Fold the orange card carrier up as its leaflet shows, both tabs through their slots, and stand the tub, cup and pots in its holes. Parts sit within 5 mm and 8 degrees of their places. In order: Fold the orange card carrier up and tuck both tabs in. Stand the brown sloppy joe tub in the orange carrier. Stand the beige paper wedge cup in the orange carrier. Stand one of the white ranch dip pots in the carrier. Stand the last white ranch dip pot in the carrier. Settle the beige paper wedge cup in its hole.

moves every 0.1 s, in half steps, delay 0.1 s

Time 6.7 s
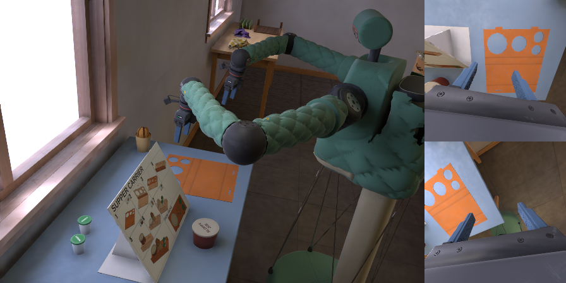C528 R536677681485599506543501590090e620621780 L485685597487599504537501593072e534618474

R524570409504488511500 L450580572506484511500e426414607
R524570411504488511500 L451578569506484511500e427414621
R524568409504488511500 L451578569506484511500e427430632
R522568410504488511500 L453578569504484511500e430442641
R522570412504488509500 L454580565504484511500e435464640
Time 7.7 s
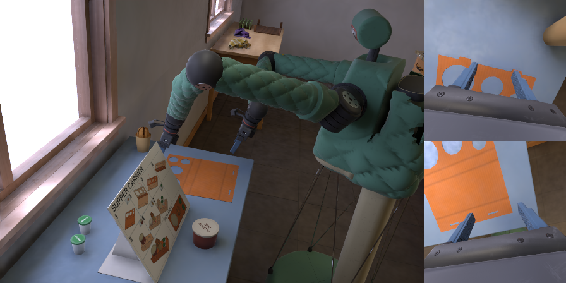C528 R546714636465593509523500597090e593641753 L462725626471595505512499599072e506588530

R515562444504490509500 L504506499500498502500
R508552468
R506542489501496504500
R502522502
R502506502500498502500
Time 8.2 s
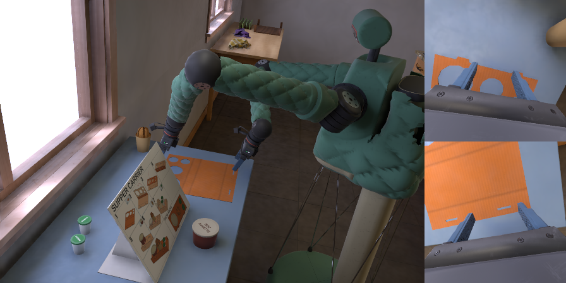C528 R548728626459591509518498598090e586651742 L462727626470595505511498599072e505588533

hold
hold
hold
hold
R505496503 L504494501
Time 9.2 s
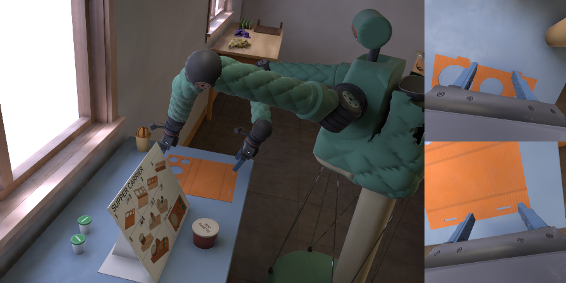C528 R548728626459591509517498599090e586651742 L463726626470595505511498599072e505588532

R502532500 L494540501
R502542500 L492552500
R502540498 L492548500
R502532498 L496538499
R504522499 L500526500
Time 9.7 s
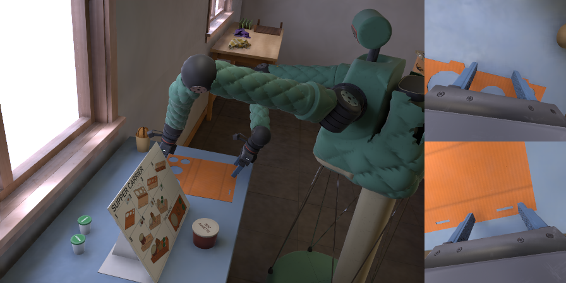C528 R548737626459591509517498599090e587655741 L460737626470595505511499599072e503593537

R504512501 L504514501
R504508501 L504508501
R502508500 L502506500
R502508500 L502506500
hold
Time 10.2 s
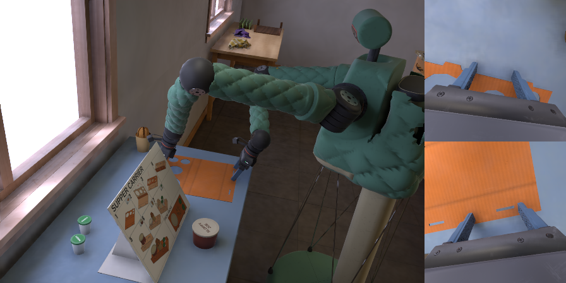C528 R548741626459591509517498599090e587658741 L460741626470595505511498599072e501596539

hold
R502508502 L507500496
R502514502 L513498495
R502514502e504518499 L521498494
R502514502e502514498 L522496495500500500500
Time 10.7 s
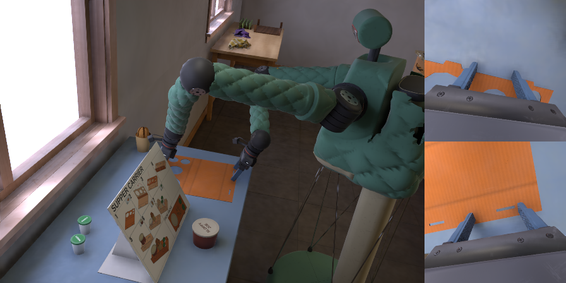C528 R548741626458590508517499599090e587658741 L461741625469595505512499599072e501596539

Re502514498 L518490496496498501500
L516484499490496500500
L515476501482492500500
L515472501476492501500
L515466501480500502500
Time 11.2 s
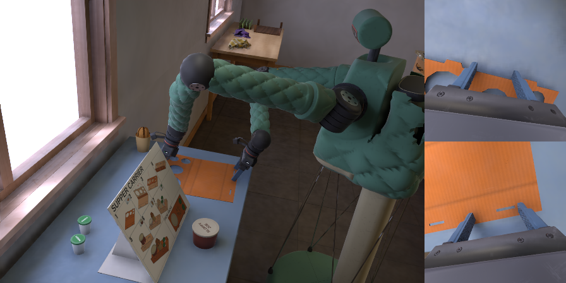C528 R549741625459591507516499599090e588660742 L462739625467594496511508599073e501594542

L516460499490508500500
L522446496498510500500
L529434494504510499500
L542430493510510498500
L554430493514512497500
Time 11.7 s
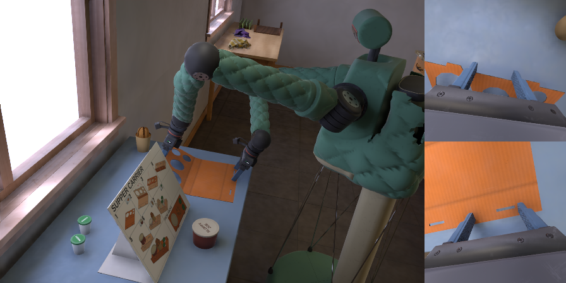C528 R549741625459591507516500599090e588660741 L465726624464593494516512598072e504585542

L568436492516514499500
L578444492518516498500
L590458489516516499500
L596472488514514497500
L600486487512514498500
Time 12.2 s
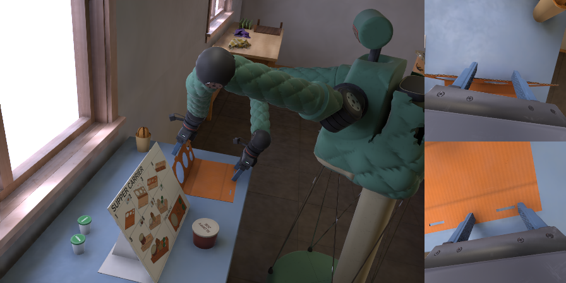C528 R549741625458591507516500599090e588660742 L483712622464593512527497596072e512582519

L593502487509512494538
L581522475505510483500
L560538467500506469500
L550546477500504461500
L549548492501504457500
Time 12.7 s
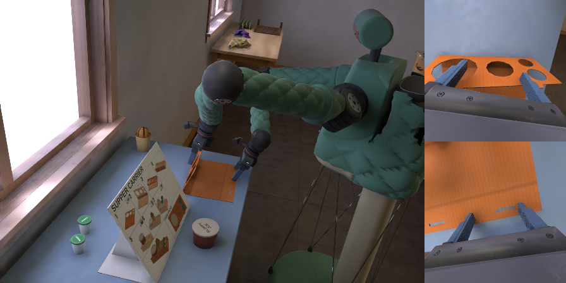C528 R549741625459591507516500599090e588660742 L503717616480596520533487594110e517588505

L545546499502502459500
L538544498502502459500
L534544497502500459500
L532540497502500463500
L522526499501500475500
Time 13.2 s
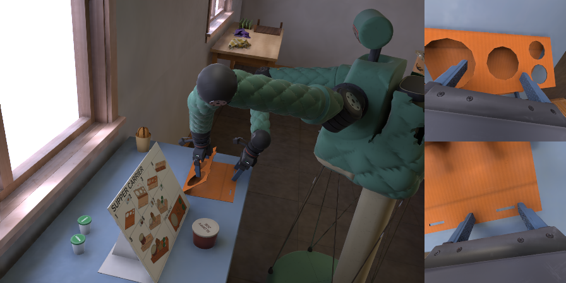C528 R549741625459591507516500599090e588660742 L512729616516596522527475593110e514592509

hold
hold
hold
L512504499499498484500
L522512497497496468500e486536509
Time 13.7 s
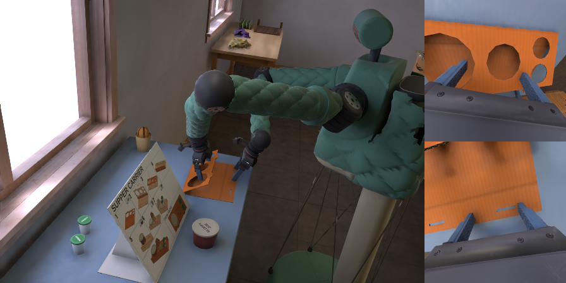C528 R549741625459591507516500599090e588660742 L514732616523595522525472593110e513596509

L528518496498496460500e479528527
L528514498498498464500e476514542
L534508497497498476500e483506534
L542502495e493504514
L550498494500500498500e498502502
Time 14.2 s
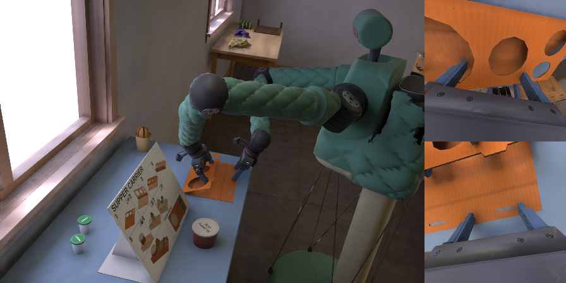C528 R549741625459591507517500599090e588660742 L521735615548585522513469594110e509600513

L554498493
L558502492
L550502494
L538500496
L524500497
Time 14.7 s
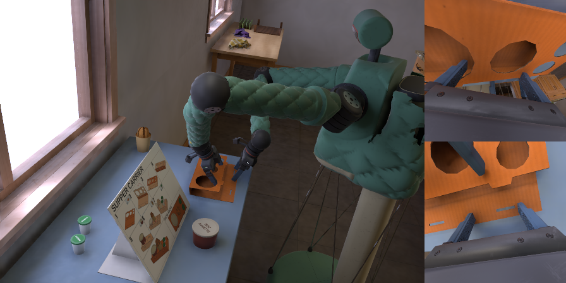C528 R549741625459591507516500599090e588660742 L531735613548585522515468594110e510599512

L514502499
L508506498500496498500
L506510499
L506512499502496498500
L508512500
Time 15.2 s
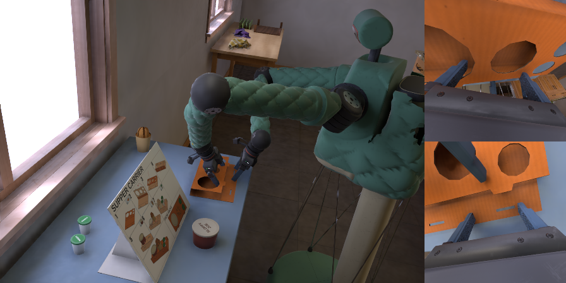C528 R549741625459591507516500599090e588660742 L532736613548585522514467594110e510599512

hold
L508510500
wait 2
L508502500
L506496501
L502496502
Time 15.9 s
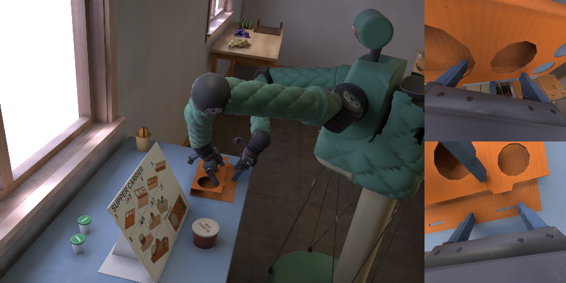C528 R549741625459591507516500599090e588660742 L532736613548585523514467594110e510600512

R498512502502502498500 L498498500
R503500504499504486500 L496506503500498500500
R511488504498504472500 L498514502
R529486500496504462500 L498514502498500502500
R544492495494502462500
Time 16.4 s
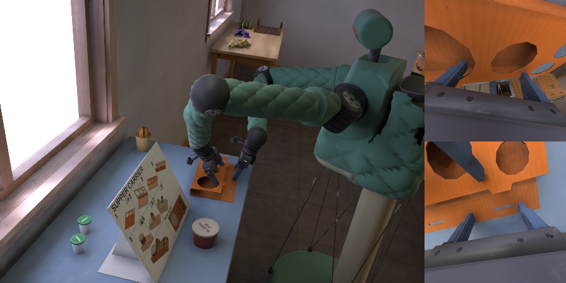C528 R550740626471596506518499598090e588659742 L532736613549584523512468594110e510600511

R545502493492502463500
R534508495492502461500
R516508497494502460500
R504508499494502462500
R494504501495502477500
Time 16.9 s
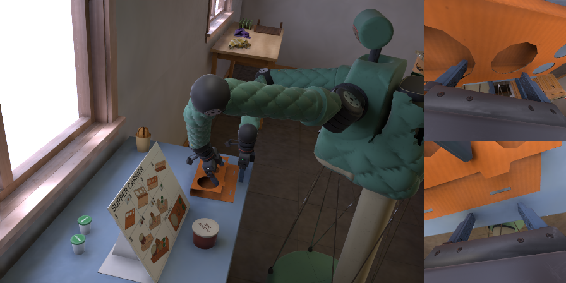C528 R558741624505600501519498598090e590663743 L532736613550584522512468594110e510601512

R491504504
R489500504 L500512502
R486498503
R490496502496502501500
R490494502493502504500
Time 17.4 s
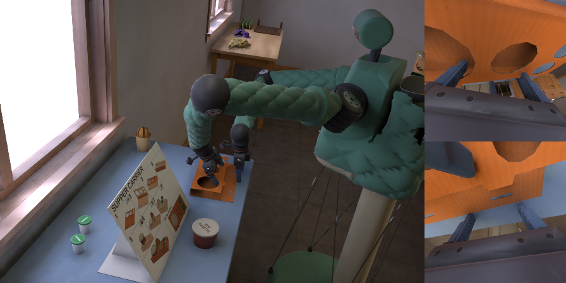C528 R556742625513599499518499598089e590664742 L532736613549584522512468594110e510600512

R492492502489504506500
R492490502489502506500
R492490502491496506500
R494486501494490509500
R494480501497494517500
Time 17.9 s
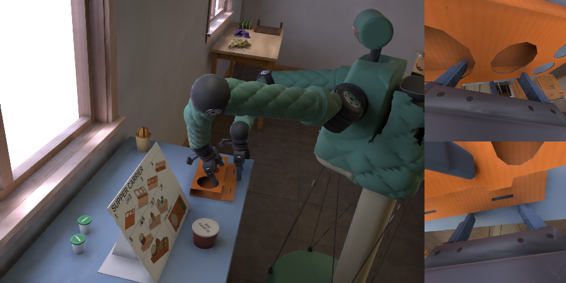C528 R555741625512599491515507599091e593666746 L532736613549584523512468594110e510600512

R492472502503498524500
R486470501508500529500
R480470502511502532500
R472472504511502534500
R466474505512502536500
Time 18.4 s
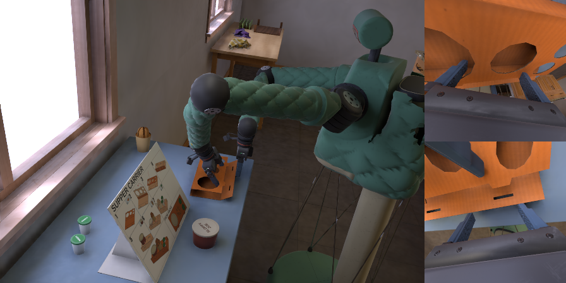C528 R552735625491599496513505599091e592660747 L532736613549584522512468594110e510600512

R463480508514504536500
R459488509514504538500
R461498508512506538500
R465504509510508539500
R471510508509506533500
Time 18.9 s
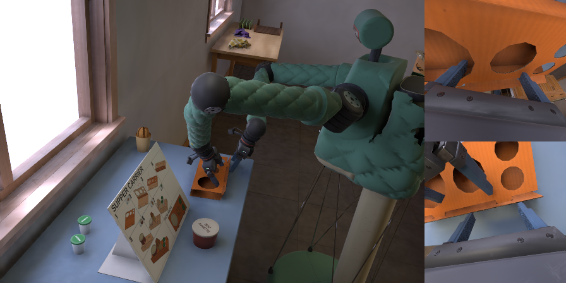C528 R544730626460592504515502599090e589654745 L532736613549585522512469594110e510600513

R477510507509504523500
R483510508
R489510506507504505500
R503510504
R515510501
